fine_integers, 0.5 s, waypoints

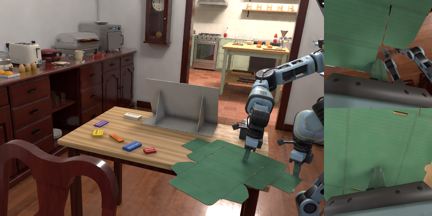R 476 32 16, 14 -4 -99, -29 -96 0, 0. L 280 115 1, 0 0 -100, -66 -75 0, 0. Base. Camera 846 1183 619, 1 -95 -32, -100 -3 5
47555,3170,1627,30796,-4593,2190,0,27990,11519,98,29346,-11141,-47,0,0,0,0

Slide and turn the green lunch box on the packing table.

47018,3868,1112,30821,-4585,2072,0,28357,12882,112,29095,-11815,-81,46,-7,-18,0
